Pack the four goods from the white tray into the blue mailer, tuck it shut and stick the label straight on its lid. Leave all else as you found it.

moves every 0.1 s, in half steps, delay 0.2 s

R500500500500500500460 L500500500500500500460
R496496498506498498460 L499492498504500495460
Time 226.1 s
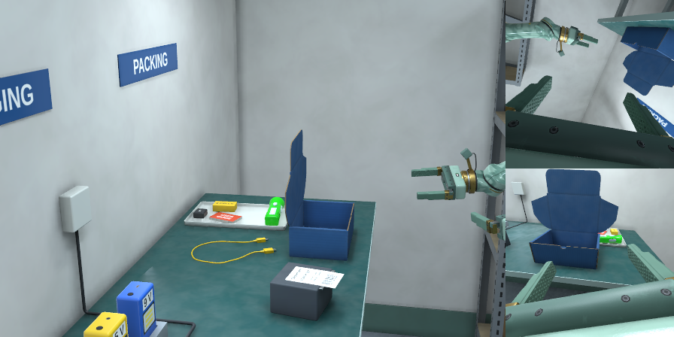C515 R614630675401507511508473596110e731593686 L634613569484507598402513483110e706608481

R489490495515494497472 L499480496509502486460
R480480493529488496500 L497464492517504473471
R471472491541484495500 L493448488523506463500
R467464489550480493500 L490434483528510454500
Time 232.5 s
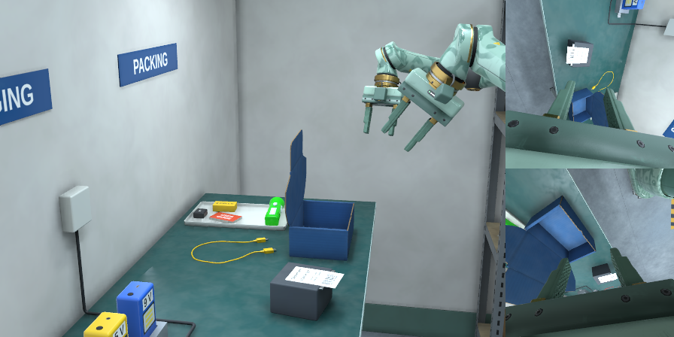C515 R586593678483593469587500451061e665557714 L570568543448582525426443535045e628546467

B529442534
B531440536
B531438536
B532436537
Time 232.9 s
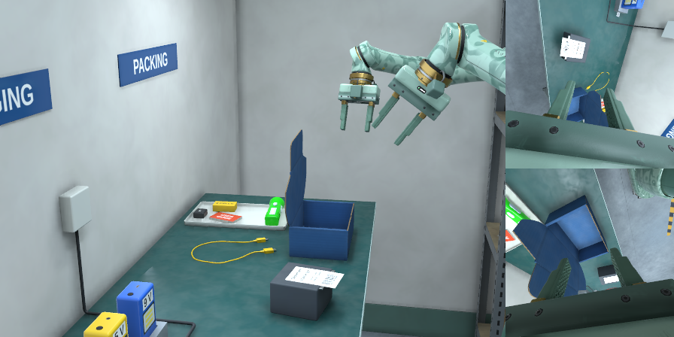C515 R571593691486593467591500460061e647557734 L567568556446582520423443528045e632546484

B532437537
B532437537
B531440536
B530442534
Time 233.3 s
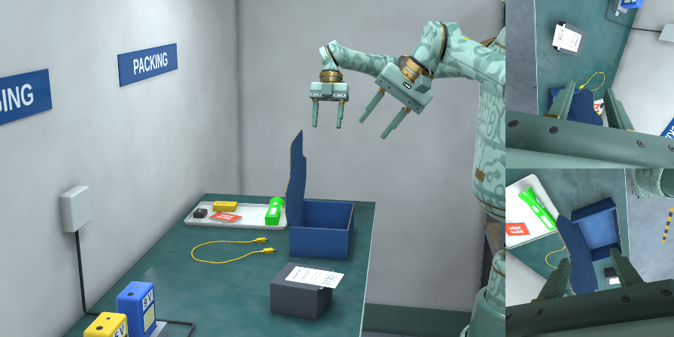C515 R552593705489593466595500470061e623557755 L562568570444582514421443520045e635546505

B528445532
B525449529
B522454527
B520460523
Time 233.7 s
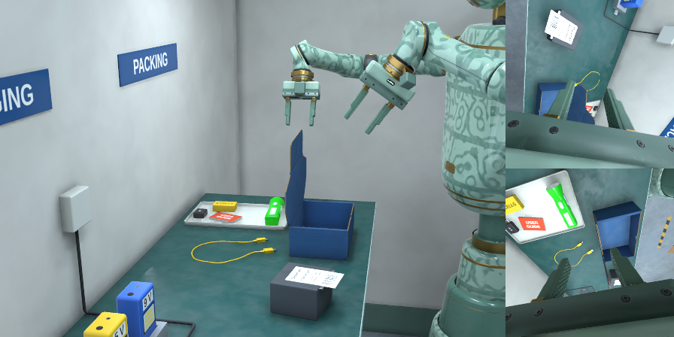C515 R533593716493593465598500479061e598557773 L556568582443582508419443512045e635546525

B516467520
B513474515
B509481511
B506489507
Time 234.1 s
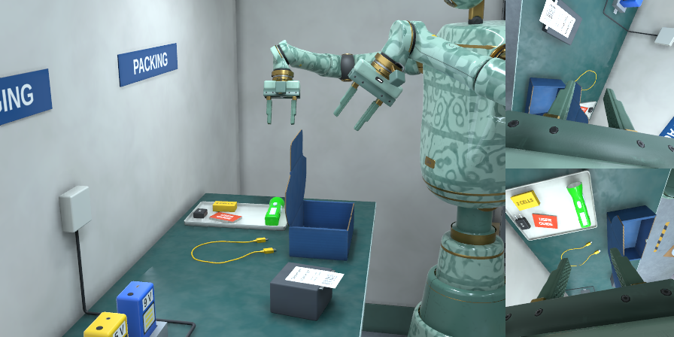C515 R520594722495593465599500485061e580557783 L552568590443582505418443507045e634546539

hold
hold
hold
hold
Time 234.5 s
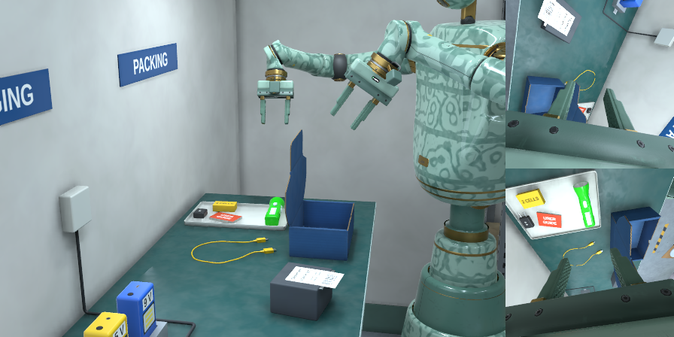C515 R516593723496593465599500487061e574557786 L551568591443582504418443506045e633546544

hold
hold
hold
hold
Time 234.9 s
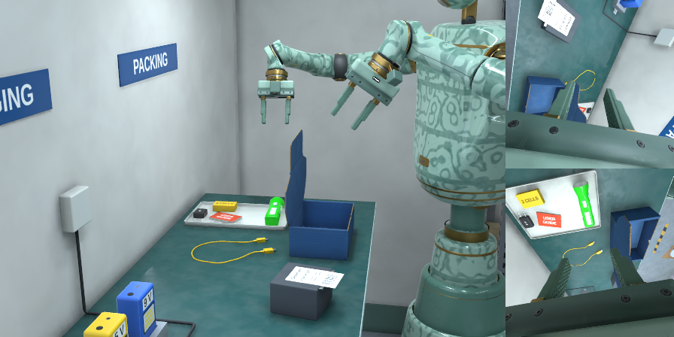C515 R517593723496593465599500487061e574557786 L551568591443582504418443506045e633546543

R500504500 L500502500
R500512500e498512501 L500512500e497514500
R500524500e497524502 L500524500e496528498
R500536500e497538502 L500536500e494540499
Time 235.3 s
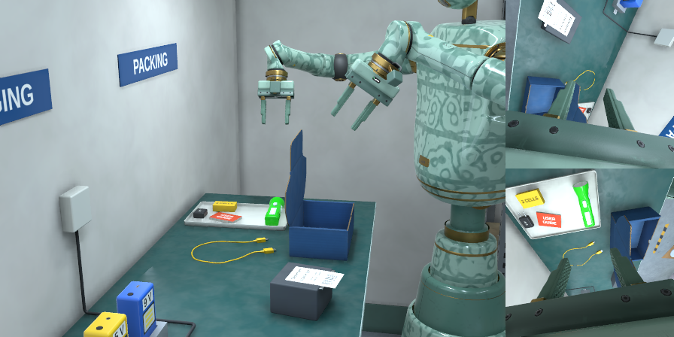C515 R517594722495593465599500487061e574557786 L551568591443582504418443506045e633546543

R500542500e497542502 L500544500e496544498
R501554502e498548504 L500554500e498548497
R501552502e496548505 L500552500e498548497
R500546500e495544504 L500546500e495546496
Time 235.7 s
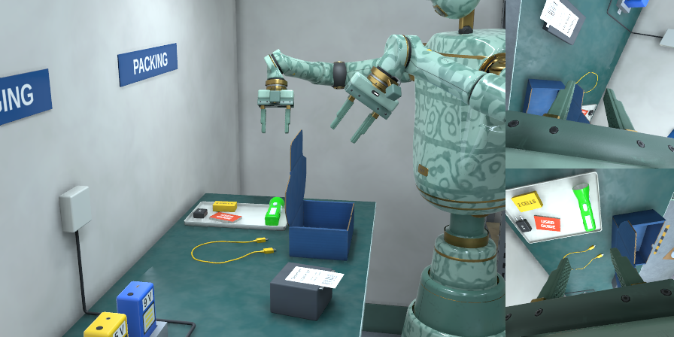C515 R517602722496593465599500487061e574564787 L551577591443582504418443506045e633553543

R500540500e494542502 L500540500e495544496
R500538500e494540502 L500538500e495540496
R500538500e494538505 L502538499e495538496
R500544500e494542505 L502544499e495544496
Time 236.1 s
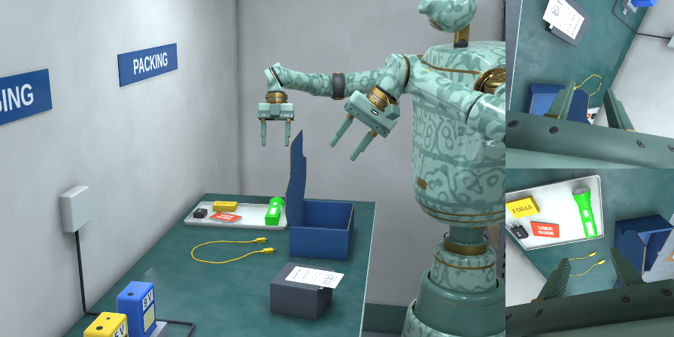C515 R516612722496593465599500487061e573573788 L550586591443582504418443506045e632563542

R500544500e494546505 L500544500500500497500e492546496
R502544499500500497500e494546505 L500544500e492544496
R503542500e494544505 L501542502500500500500e494544495
R503544500500500500500e495546506 L501544502e495546496
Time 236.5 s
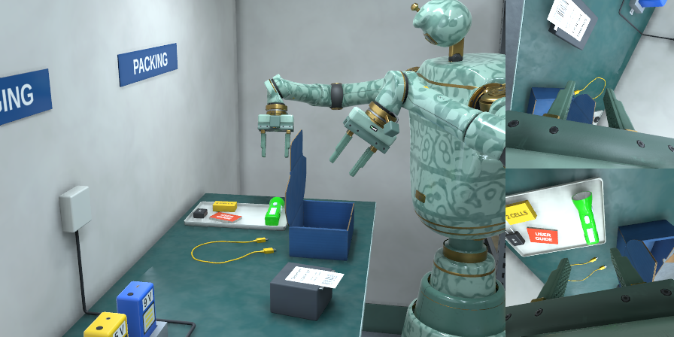C515 R516621722496593465599500487061e572582789 L550595591444582504418443505045e631572541

R500542500e495544506 L500542500e495546496
R500542500e494542505 L500542500e495544496
R500536500e494538505 L500538500e495540496
R501534502e495538506 L503536500e495538496
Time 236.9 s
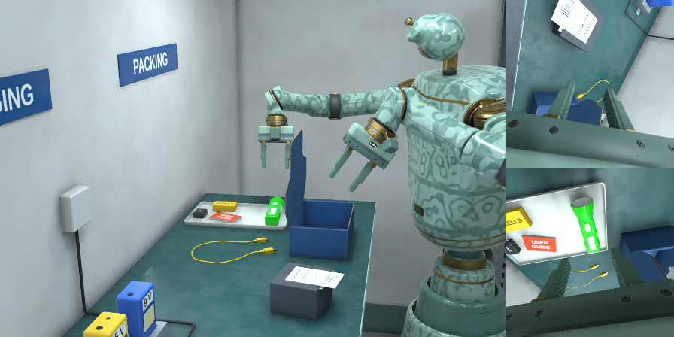C515 R516629722496594465599499487061e571592790 L550603591443582504418443505045e630581540

R501536502e495538506 L503536500e495538494
R502542499e495542506 L503540500e495542494
R502540499e494542505 L500540500e494542495
R503534500e495538506 L500536500e494540495
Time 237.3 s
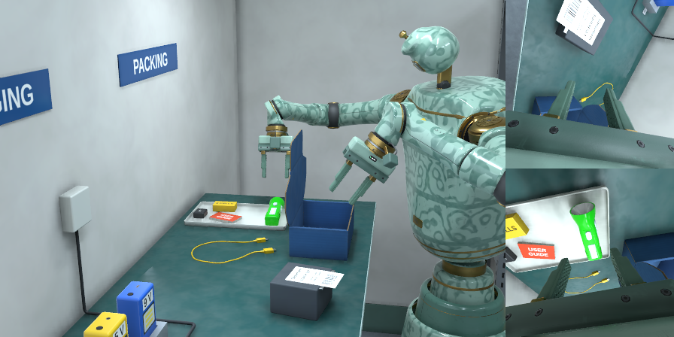C515 R516638723496594465599499487061e570600791 L551613591443582504418443505045e629590539

R501526502e493534508 L503526500e492536496
R503516500e494526505 L504514502e495526496
R503504500 L503504500e496512498
L503498500498500501500
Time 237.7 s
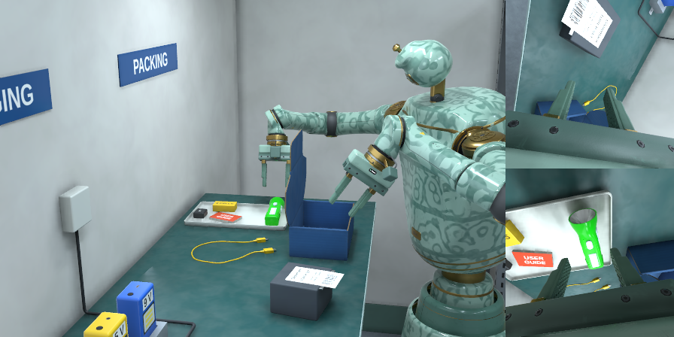C515 R516645723496593465599499487061e569608793 L551619591443582504418443505045e627598538

hold
R500502500
hold
R499504496500500500506
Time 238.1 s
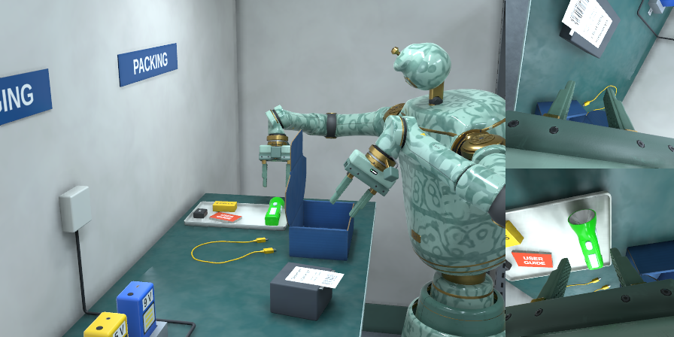C515 R517645723496593465599499487061e568609793 L551619591443582503418443506045e627599538

R497518482
R494534468
R492548456500502503500
R492554456
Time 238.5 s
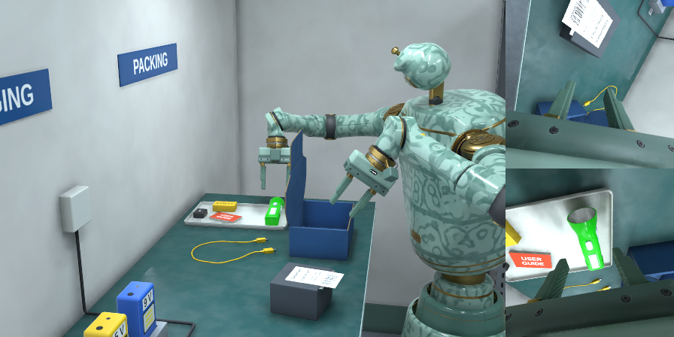C515 R516648720496593465599499487067e568610792 L551619591443582503418443506045e627599538

R496556471
R498552487
R500540497
R501526502
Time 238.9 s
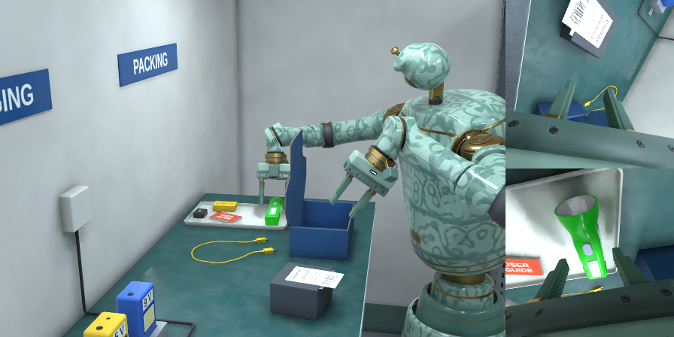C515 R515659713495593465599500486067e564616787 L551619591443582503418443506045e627599538

R501512502
hold
hold
hold
